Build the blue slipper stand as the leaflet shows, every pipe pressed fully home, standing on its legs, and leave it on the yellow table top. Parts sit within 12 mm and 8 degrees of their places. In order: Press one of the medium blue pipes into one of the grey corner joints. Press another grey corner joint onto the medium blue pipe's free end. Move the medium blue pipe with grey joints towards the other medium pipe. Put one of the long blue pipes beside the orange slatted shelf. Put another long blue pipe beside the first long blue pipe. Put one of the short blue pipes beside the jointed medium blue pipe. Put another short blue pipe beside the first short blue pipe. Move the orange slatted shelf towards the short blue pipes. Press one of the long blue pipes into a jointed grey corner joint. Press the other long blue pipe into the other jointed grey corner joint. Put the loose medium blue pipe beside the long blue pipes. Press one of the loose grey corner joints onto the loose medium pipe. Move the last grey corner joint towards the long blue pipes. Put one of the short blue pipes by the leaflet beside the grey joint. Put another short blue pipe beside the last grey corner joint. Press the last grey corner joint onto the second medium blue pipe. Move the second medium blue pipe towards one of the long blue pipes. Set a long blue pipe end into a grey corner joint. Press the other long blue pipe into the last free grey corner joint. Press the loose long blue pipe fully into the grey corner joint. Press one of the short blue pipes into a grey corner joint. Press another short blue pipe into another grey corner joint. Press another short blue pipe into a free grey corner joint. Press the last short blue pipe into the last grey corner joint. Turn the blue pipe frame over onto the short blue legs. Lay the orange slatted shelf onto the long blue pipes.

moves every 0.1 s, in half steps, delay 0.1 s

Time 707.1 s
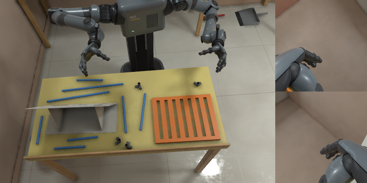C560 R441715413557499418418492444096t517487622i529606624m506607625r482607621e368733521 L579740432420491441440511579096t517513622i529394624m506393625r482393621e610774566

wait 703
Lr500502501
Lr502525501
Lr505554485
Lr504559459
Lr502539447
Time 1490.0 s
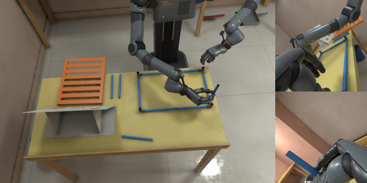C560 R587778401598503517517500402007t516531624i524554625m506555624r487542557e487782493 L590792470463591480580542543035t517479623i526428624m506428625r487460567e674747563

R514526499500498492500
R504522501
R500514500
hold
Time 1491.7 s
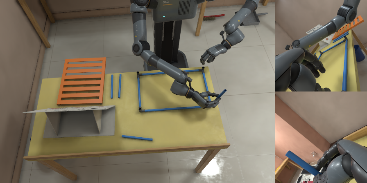C560 R594786400597515519518509402007t516531624i524555625m506555624r487542557e491777489 L590792470463591480580542543035t517479623i526428624m506428625r487460567e674747563

R500504500
R500504500
R501502501
R503502500i499488496m500491496r500501499
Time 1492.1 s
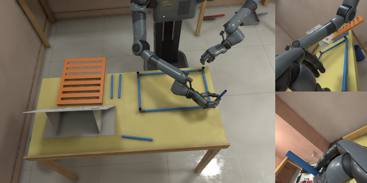C560 R594787400597515519517509402007t516531624i524555625m506555624r487542557e491777489 L590792470463591480580542543035t517479623i526428624m506428625r487460567e674747563

hold
R500502500500500494500
R492504503496500486500
R482508505493500481500
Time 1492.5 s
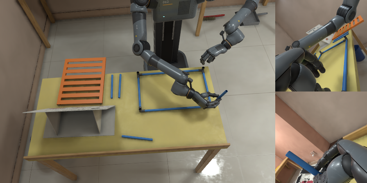C560 R594787400597512519518508402007t516532624i524555626m506555625r486543556e492779490 L590792470463591480580542543035t517479623i526428624m506428625r487460567e674747563

R480508504493500483500
R485508505496500486500
R489510503497500489500
R492510503495500490500t504522493i499487494m500490495
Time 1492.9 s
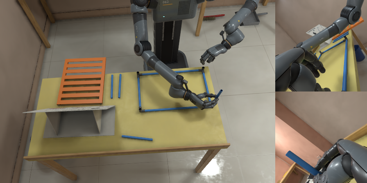C560 R591789401598501519519502402007t516532624i524555626m506555625r486543556e495783494 L590792470463591480580542543035t517479623i526428624m506428625r487460567e674747563

R495506503
R499502501
hold
R500500500
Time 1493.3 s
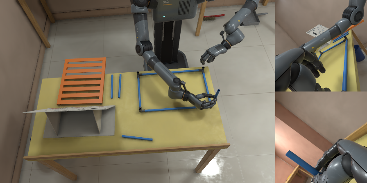C560 R590790401598499518518500402007t516532624i524555625m506555625r486543556e496784495 L590792470463591480580542543035t517479623i526428624m506428625r487460567e674747563

Rt504525491i499486494m500488494
R500502500t505531487i499482492m500485492
R500504500t505532487
R500506500m500485491
R500508500
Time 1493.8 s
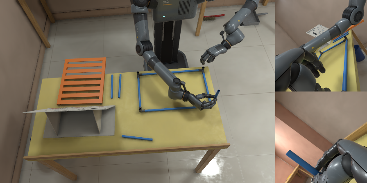C560 R590790401598499519519499402006t516532624i524555625m506555625r486543556e496784495 L590792470463591480580542543035t517479623i526428624m506428625r487460567e674747563

R500508500
R500508500
R500512500
R500514500
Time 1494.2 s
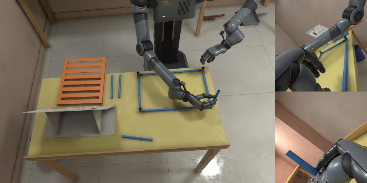C560 R590791401598498519519499402006t517532624i524555625m506555625r486543556e497784495 L590792470463591480580542543035t517479623i526428624m506428625r487460567e674747563

hold
R499514499
hold
hold
R500510500t503532487
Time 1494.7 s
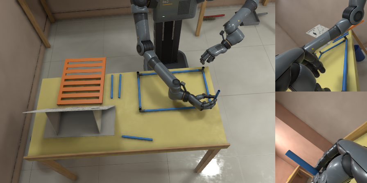C560 R590791401598498519519499402006t517532624i524555625m506554624r486543556e497784495 L590792470463591480580542543035t517479623i526428624m506428625r487460567e674747563

R500504500
R499496499
R497490500
R499484501
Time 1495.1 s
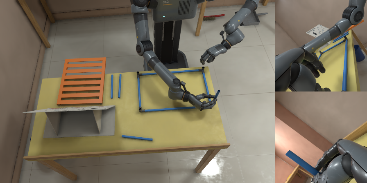C560 R590790401598499518518500402006t516532624i524554625m506554624r486543556e496784495 L590793470463591480580542543035t517479623i526428624m506428625r487460567e674747563

R500486500
R500492500
hold
hold
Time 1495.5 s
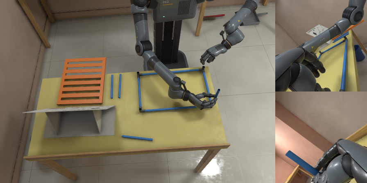C560 R590789401598499519519500402006t516532624i524554625m506554624r486543556e495784495 L590792470463591480580542543035t517479623i526428624m506428625r487460567e674747563

R500504500
R500510500
R500510500
R500508500t502524491i499486494m500489494
Rt501509498i500495498m500496498
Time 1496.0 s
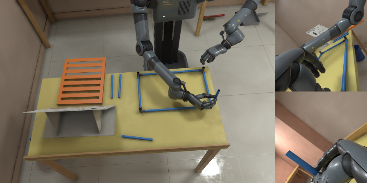C560 R590790401598499518518499402006t516532624i524554625m506554624r486543556e496784495 L590792470463591480580542543035t517479623i526428624m506428625r487460567e674747563

Rt500499500i500501500m500501500
Rt500499500i500501500m500501500
Rt500499500i500502500m500502500
Rt500498500i500502500m500502500
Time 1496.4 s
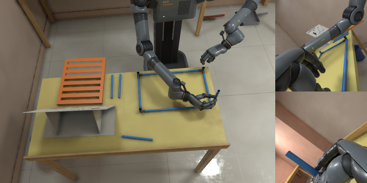C560 R590791401598499519519500402010t516530624i524556625m506556625r486543556e496784495 L590792470463591480580542543035t517479623i526428624m506428625r487460567e674747563

Rt500496500i501508500m500507500r500499502
Rt501492499i501512500m500511500r500499505
Rt501491499i501514500m500513500r500497506
Rt501495500r500498506
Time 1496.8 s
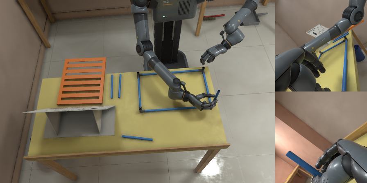C560 R590791401598499519519500402025t516524624i525566625m506565625r487542559e496784495 L590792470463591480580542543035t517479623i526428624m506428625r487460567e674747563

Rt500498500m500505500r500499505
Rr500500504
Rt500501500
hold
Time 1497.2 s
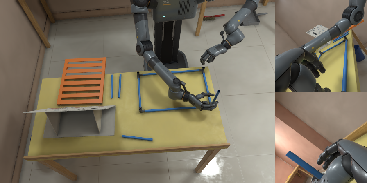C560 R590791401598499519519500402035t517521624i526573625m506572625r487540566e496784495 L590792470463591480580542543035t517479623i526428624m506428625r487460567e674747563

R499498501
R493490499
R484484497
R469486496
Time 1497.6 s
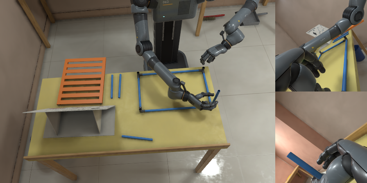C560 R589789401598499519519500402035t517521624i526573625m506572625r487540566e495784495 L590792470463591480580542543035t517479623i526428624m506428625r487460567e674747563

R452490494500502503500t500503500i500497500m500498500
R434488492499504510500t500506499i500496499m500498499e438498501
R422484492498504517500t500502500i500497500m500498500e419490500
R412482494497506521500i500499500e409482502
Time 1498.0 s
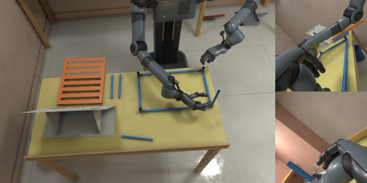C560 R575786399599506516516500401028t517525624i526569625m506570624r487540566e482784495 L590792470463591480580542543035t517479623i526428624m506428625r487460567e674747563

R408478498497508527500e404474505
R406476500496510531500e407466508
R408480498495510533500e416464510
R408490498496508531500
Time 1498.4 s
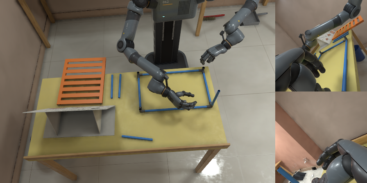C560 R555783398596528508508500400029t517524624i526569625m506570625r487540566e462777497 L590792470463591480580542543035t517479623i526428624m506428625r487460567e674747563

R408500498499508531500
R409512497499510531500
R412522497499510531500
R412530497500508530500
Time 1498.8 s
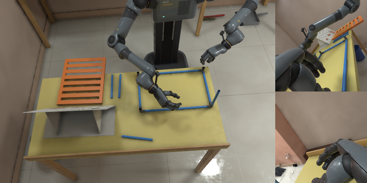C560 R534786397587550501501500400029t517524624i526569625m506570625r487540566e450772501 L590792470463591480580542543035t517479623i526428624m506428625r487460567e674747563

R413532495500508530500
R420532496502508528500
R432528498501508525500
R453520498500506518500
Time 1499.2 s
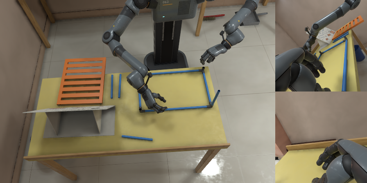C560 R517793396575566496494501400029t517524624i526569625m506570625r487540566e444768505 L590792470463591480580542543035t517479623i526428624m506428625r487460567e674747563

R472510499499504510500
R487504499
R497500500500500503500
R500500500
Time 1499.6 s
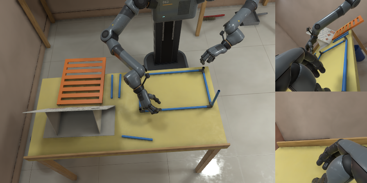C560 R513795396571570495493500400029t517524624i526569625m506570625r487540566e443767506 L590792470463591480580542543035t517479623i526428624m506428625r487460567e674747563

hold
B501500502
B505500511
B512500528
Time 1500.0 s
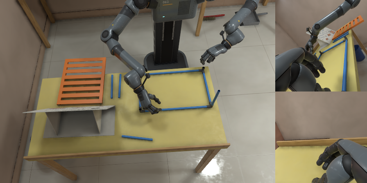C560 R514795395571570495494500400029t517524624i526569625m506570625r487540566e443767504 L591792470463591480579542544035t517479623i526428624m506428625r487460567e674747563

R505502497 B518501546
L505502497500498500500 B522501557
B523501556
R501498501 B520501546
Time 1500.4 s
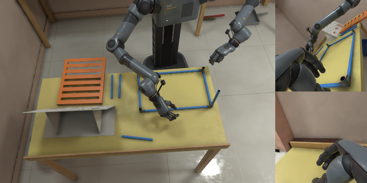C560 R544795383571570506509500400029t517524624i526569625m506570625r487540566e457767480 L608793469467591474572542556035t517479623i526428624m506428625r487460567e675746575

B513500530
R495498503 L496498502
L496498502
hold
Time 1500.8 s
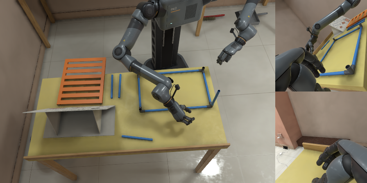C560 R554795380570570510514500401029t517524624i526569625m506570625r487540566e462767472 L613792469468591472568542560035t517479623i526428624m506428625r487460567e676746578

R497498500
L501502499
hold
hold
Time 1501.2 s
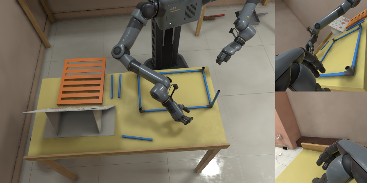C560 R553795380570570510514500401029t517524624i526569625m506570625r487540566e461767473 L613793469468591472569542559035t517479623i526428624m506428625r487460567e676746578

R489496498
R474496493
R452492484499500501500
R432488480500500503500
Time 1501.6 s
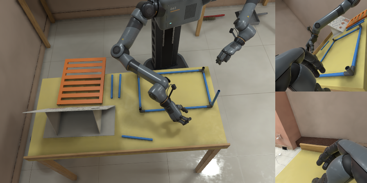C560 R548794379570571510514500401029t517524624i526569625m506570625r487540566e459766473 L613793469468591472568542559035t517479623i526428624m506428625r487460567e676746578

R415484475500502503500
R404484473500502503500
R401484470500502506500
R405486471499502507500
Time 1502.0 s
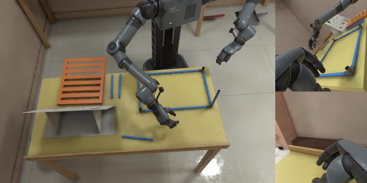C560 R528791373568572509513500401029t517524624i526569625m506570625r487540566e454760475 L613792469468591472568542559035t517479623i526428624m506428625r487460567e676746578

R415492472499502513500
R424502477500504521500
R434508478499508528500
R441516482500510533500
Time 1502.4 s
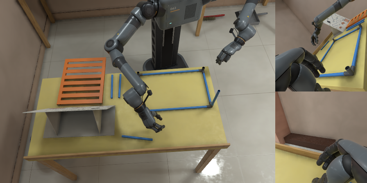C560 R511791367558581506509501400029t517524624i526569625m506570625r487540566e452756475 L613793469468591472568542559035t517479623i526428624m506428625r487460567e676746578

R445518483501512535500
R448520483501512535500
R447520482498510536500e502484491
R445520483499510537500e504484490
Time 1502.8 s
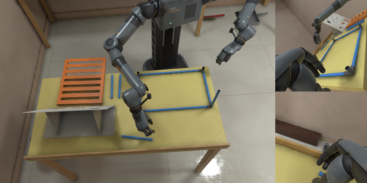C560 R498795363535594502500502400029t517524624i526569625m506570625r487540566e452752473 L613793469468591472568542559035t517479623i526428624m506428625r487460567e676746578

R445520483499510537500
R448522483501510535500
R454520486499510531500
R461518487500508527500
